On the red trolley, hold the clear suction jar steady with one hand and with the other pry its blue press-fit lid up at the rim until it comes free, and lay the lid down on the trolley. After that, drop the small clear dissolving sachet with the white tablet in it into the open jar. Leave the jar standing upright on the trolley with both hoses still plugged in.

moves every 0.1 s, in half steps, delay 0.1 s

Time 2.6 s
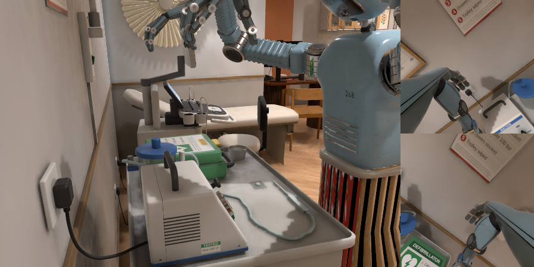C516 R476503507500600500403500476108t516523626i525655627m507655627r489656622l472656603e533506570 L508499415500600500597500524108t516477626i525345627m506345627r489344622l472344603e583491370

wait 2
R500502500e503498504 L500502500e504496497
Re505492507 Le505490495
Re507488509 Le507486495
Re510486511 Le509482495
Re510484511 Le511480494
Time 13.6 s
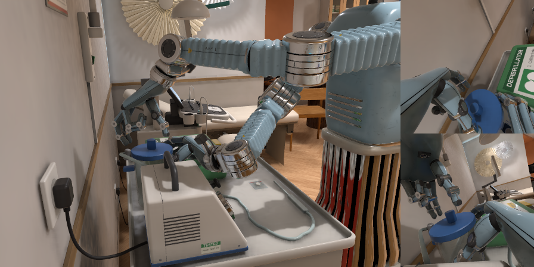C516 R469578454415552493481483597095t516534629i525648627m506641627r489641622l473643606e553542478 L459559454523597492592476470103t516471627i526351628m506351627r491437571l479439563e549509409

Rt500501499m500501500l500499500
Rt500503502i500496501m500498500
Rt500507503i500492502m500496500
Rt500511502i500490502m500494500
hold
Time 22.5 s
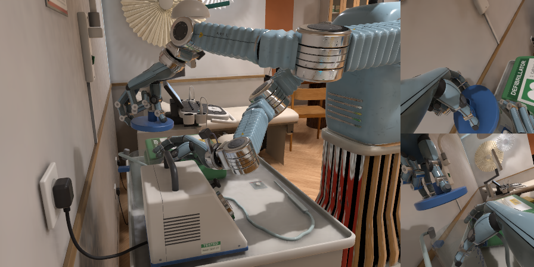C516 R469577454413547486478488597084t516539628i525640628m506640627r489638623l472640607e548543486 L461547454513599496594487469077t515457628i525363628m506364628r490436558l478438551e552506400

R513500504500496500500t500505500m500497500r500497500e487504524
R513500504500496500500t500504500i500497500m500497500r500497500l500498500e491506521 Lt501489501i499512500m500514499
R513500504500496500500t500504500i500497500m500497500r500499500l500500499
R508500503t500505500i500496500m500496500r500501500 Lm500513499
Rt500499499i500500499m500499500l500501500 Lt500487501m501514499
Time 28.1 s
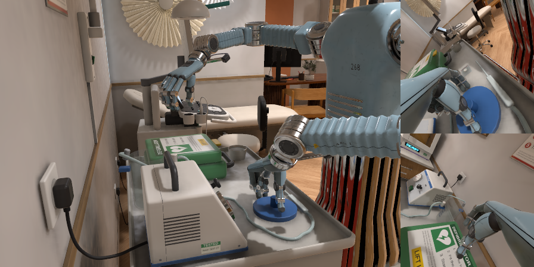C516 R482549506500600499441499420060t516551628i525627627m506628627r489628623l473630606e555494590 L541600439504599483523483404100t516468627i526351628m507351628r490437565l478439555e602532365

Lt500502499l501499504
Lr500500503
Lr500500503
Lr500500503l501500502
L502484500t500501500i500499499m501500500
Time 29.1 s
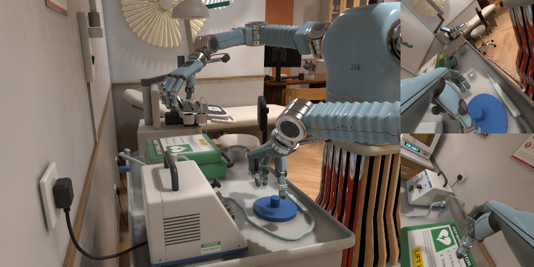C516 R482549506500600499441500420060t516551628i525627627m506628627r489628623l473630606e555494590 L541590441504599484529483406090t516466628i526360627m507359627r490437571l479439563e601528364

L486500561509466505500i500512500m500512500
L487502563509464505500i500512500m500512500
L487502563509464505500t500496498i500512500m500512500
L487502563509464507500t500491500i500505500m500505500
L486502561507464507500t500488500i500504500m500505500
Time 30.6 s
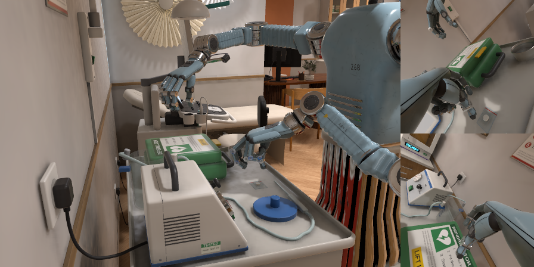C516 R482549506500600499441500420060t516551628i525627627m506628627r489628623l473630606e555494590 L535589473499600502597502477039t516439627i526383627m507383627r491437571l479440563e607573401

L514506502500464500500
L512504500500466500500
L510502501500470500500e508514545
L508502501500478500500
L506504501500486500500
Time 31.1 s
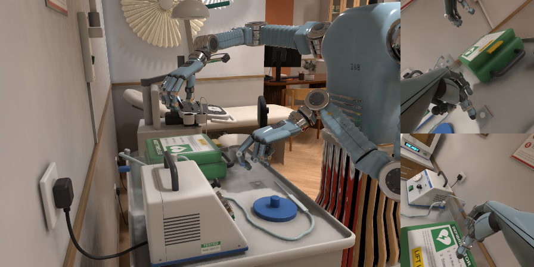C516 R482549506500600499441500420060t516551628i525627627m506628627r489628623l473630606e555494590 L538589473497600504599503510039t516439627i526383627m507383627r491437571l479439563e612579416

L504502501498492500500
hold
L500500500500500500500
hold
hold
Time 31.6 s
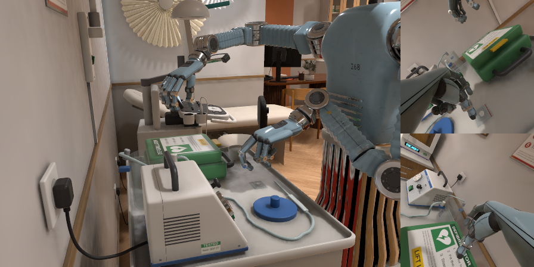C516 R482549506500600499441499420060t516551628i525627627m506628627r489628623l473630606e555494590 L539590474496600503598503518039t516439627i526383627m507383627r491437571l479439563e612580420

L500516500
L500540500500498500500
L500550498
L500548500500498500500
L500540500e509500491
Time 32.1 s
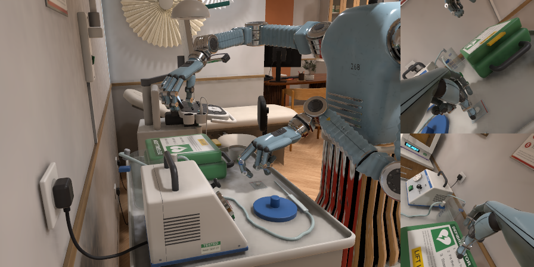C516 R482549506500600499441499420060t516551628i525627627m506628627r489628623l473630606e555494590 L539597474496600503598503519039t516439627i526383627m507383627r491437571l479439563e615580419

L500528500
L500514500
L502506500
hold
hold
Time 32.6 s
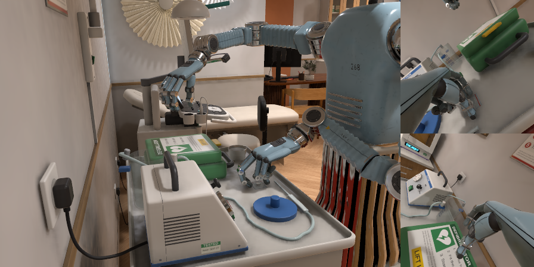C516 R482549506500600499441499420060t516551628i525627627m506628627r489628623l473630606e555494590 L539603474496600503598503519039t516439627i526383627m507383627r491437571l479439563e617580417

Lt500501500
L500504500
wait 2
Lt500496499i500505500m500505500
Lt500495499
Li500505500
Lt500495501i500505500m500505500
Lt500495500i500505500m500500501
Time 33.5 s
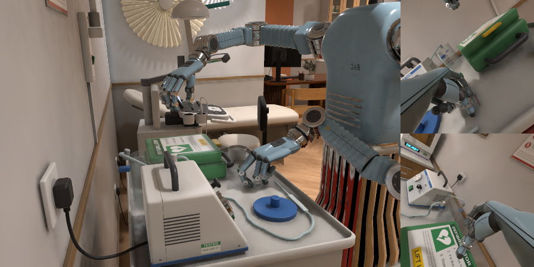C516 R482549506500600499441499420060t516551628i525627627m506628627r489628623l473630606e555494590 L538603474496600503598503519030t516434626i526388627m507387627r491437571l479439563e617580417

Li500505500
Lt500493499i499500500m500499500
Lt500495501i499501500m500501500
Lt500498500i499501500m500502500r500500498l501500498
Lt500498500r500501496l501500496
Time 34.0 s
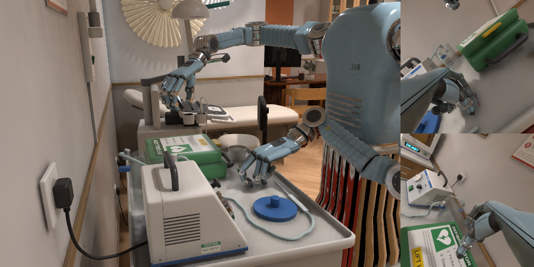C516 R482549506500600499441499420060t516551628i525627627m506628627r489628623l473630606e555494590 L539603474496600503598503519026t516430628i525388628m507387627r491437571l479439563e617580417

Lt501498498
Lr500500496l501500496
Lr500500496l501500497
hold
Lt500498500r499500497l500500497
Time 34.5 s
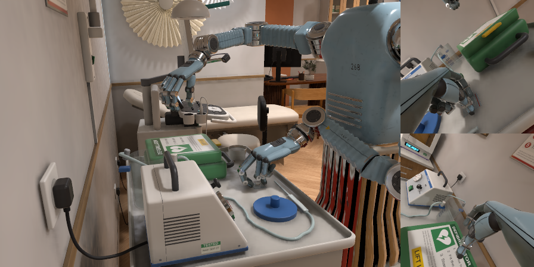C516 R482549506500600499441499420060t516551628i525627627m506628627r489628623l473630606e555494590 L538603474496600503598503519025t516430626i525389628m507387627r491438565l480439557e617580417

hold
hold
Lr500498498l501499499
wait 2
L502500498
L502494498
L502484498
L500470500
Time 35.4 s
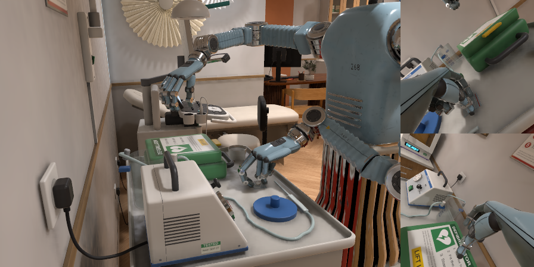C516 R482549506500600499441499420060t516551628i525627627m506628627r489628623l473630606e555494590 L539603474496600503598503519025t516430626i525389628m507387628r491436562l479438554e617580417

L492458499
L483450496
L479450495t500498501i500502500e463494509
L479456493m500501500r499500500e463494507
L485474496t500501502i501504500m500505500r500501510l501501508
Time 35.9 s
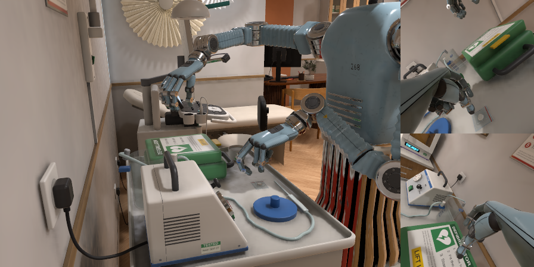C516 R482549506500600499441499420060t516551628i525627627m506628627r489628623l473630606e555494590 L536592473496600503598503519021t516428627i525391628m507389627r491436562l479438554e611580420

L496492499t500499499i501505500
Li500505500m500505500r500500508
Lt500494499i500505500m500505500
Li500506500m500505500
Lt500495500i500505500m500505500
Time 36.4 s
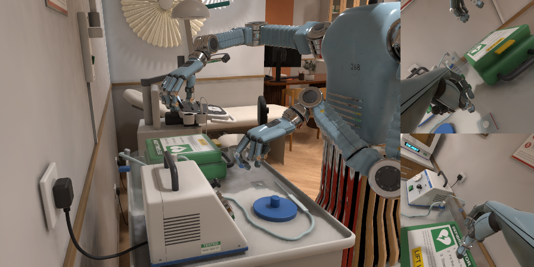C516 R482549506500600499441499420060t516551628i525627627m506628627r489628623l473630606e555494590 L534588472496600503598503519012t516425627i526397628m507396627r491437572l480439562e608579421

Lt500501500i500506500m500505500
L502502500i500494500m500496500
L512514502t500512502i500484500m500485500
L523528503500502500500t501510500
L527536504
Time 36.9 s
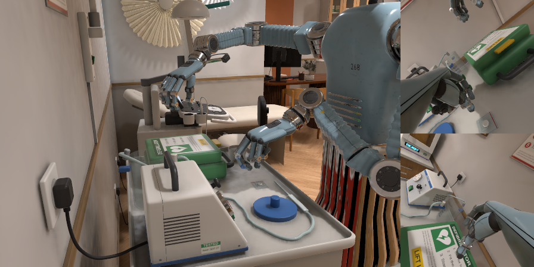C516 R482549506500600499441499420060t516551628i525627627m506628627r489628623l473630606e555494590 L535590472496600503598503519013t516425627i526396628m507395627r491437572l480439562e610580420

L525538503500502500500t500502499
L516534502t500503499
L508530501
L502526500t500502498
L502522500e505498489
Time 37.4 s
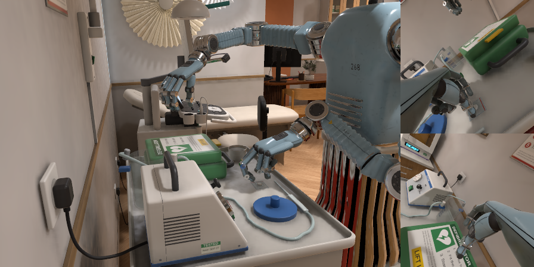C516 R482549506500600499441499420060t516551628i525627627m506628627r489628623l473630606e555494590 L540599473496600503598503518033t516435628i526386628m507386627r491437572l480439562e617580417

L502518500
L500514500
L500508500
hold
hold
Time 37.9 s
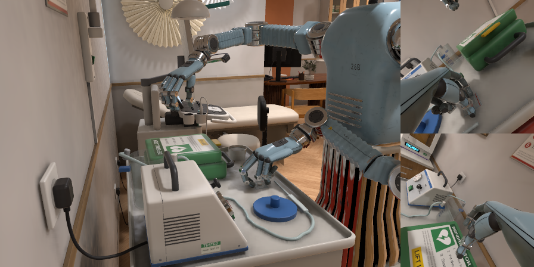C516 R482549506500600499441499420060t516551628i525627627m506628627r489628623l473630606e555494590 L540603473496600503598503518032t517435627i526386627m507386627r491437572l480439562e618580416

Lt499495502i500505500m500505500
hold
Lt500496501i500505500m500505500
Lt501495499i499500500m499500500
Lt501494499i500500499m500500499r500500497l500500498
Lt501494499r500501496l501500496
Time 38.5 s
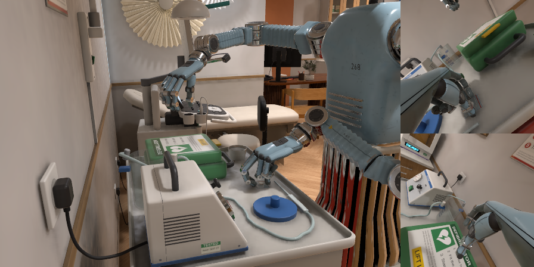C516 R482549506500600499441499420060t516551628i525627627m506628627r489628623l473630606e555494590 L540603474497600503598503518027t516434629i526390628m507389627r491437572l480439562e618580416

Lt500495500i500501500m500501500
Lr500500496l501500497
Lr499500496l500500497
Lt501492497i500507500m500506500l500500497
Lr499500497l500500497
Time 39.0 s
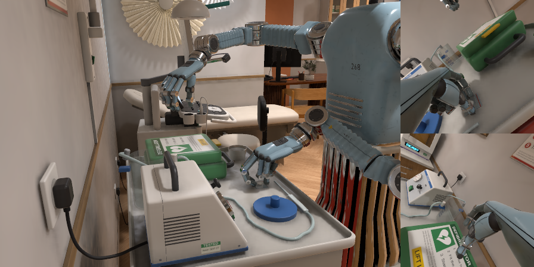C516 R482549506500600499441499420060t516551628i525627627m506628627r489628623l473630606e555494590 L540602474497600503598503517023t516429629i525390627m506389627r491438566l480439558e618580416

Lr500499498
Lr500499498
Lr500498498l501500499
hold
hold
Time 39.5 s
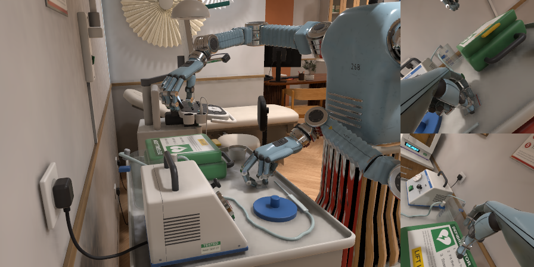C516 R482549506500600499441499420060t516551628i525627627m506628627r489628623l473630606e555494590 L540603474496600503598503518018t516427627i526393628m507392627r491437563l479439555e618580416

hold
hold
hold
hold
L500502498
L500498498
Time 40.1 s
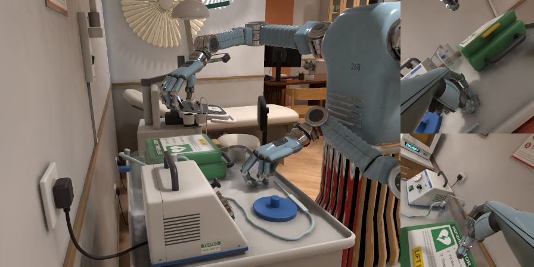C516 R482549506500600499441499420060t516551628i525627627m506628627r489628623l473630606e555494590 L540603474497600503598503518017t516427627i526394628m507393627r491437562l479439554e618580416

L500488498
L498476498
L492462499
L485454496
L479450495e463496507
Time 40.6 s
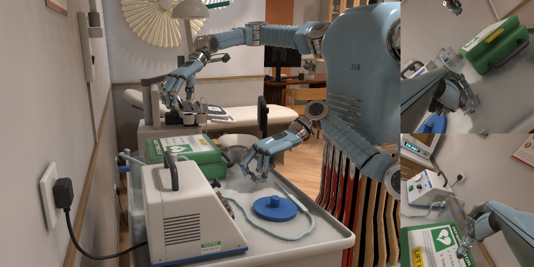C516 R482549506500600499441499420060t516551628i525627627m506628627r489628623l473630606e555494590 L539596473496600503598503518017t516427627i526394628m507393627r491437562l479439554e616580417

L477452493
L485470496
hold
hold
hold
L487484496500504500500
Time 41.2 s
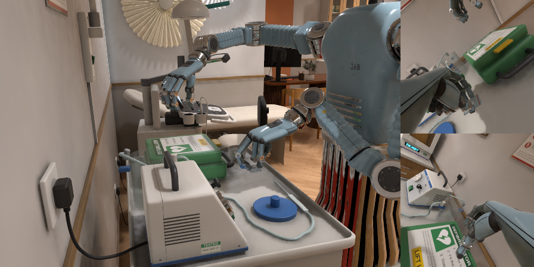C516 R482549506500600499441499420060t516551628i525627627m506628627r489628623l473630606e555494590 L535589472496600503598503518017t516427627i526394628m507393627r491437562l479439554e609579419

L473466492500508500500
L458450490500510500500
L448436487498512500500
L441426484498514498500
L437422483500514498500e418464494
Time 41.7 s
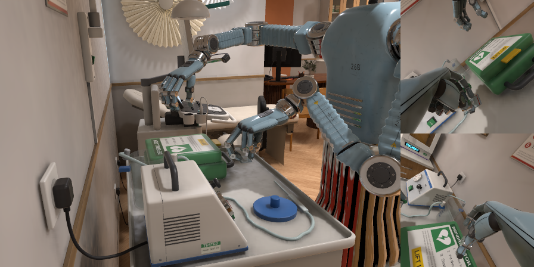C516 R482549506500600499441499420060t516551628i525627627m506628627r489628623l473630606e555494590 L527578470497600502599503510017t516427627i526394628m507393627r491437562l479439554e599576419

L433426481500516500500
L426432478498516500500
L418442477498516500500
L412456476500514500500
L405472473500514500500
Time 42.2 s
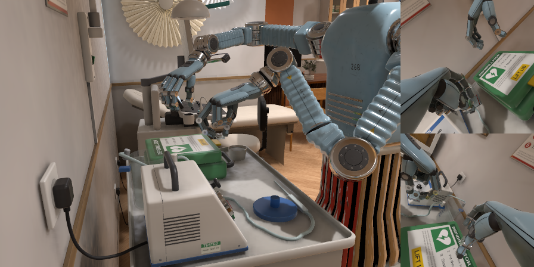C516 R482549506500600499441499420060t516551628i525627627m506628627r489628623l473630606e555494590 L507559464499600501600501495017t516427627i526394628m507393627r491437562l479439554e578565417

L403486473498514502500
L401494474498512502500
L401496472500512502500
L401498472500512502500
L405500473500512502500
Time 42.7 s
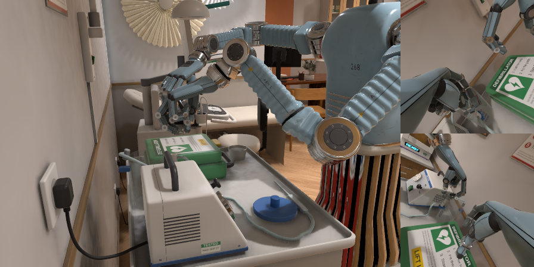C516 R482549506500600499440499420060t516551628i525627627m506628627r489628623l473630606e555494590 L480555457501600501598499481017t516427627i526394628m507393627r491437562l479439554e566552414

L422508477499510504500
L441518482499506504500
L464532489
L481540493500502502500
L493548495
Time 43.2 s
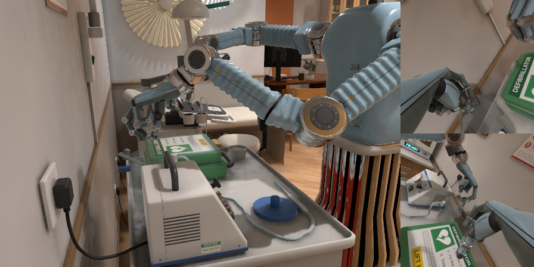C516 R482549506500600499440499420060t516551628i525627627m506628627r489628623l473630606e555494590 L461557452501600500596499473017t516427627i526394628m507393627r491437562l479439554e559543414

L500546498
L502542500
L502536500
L500522500
hold
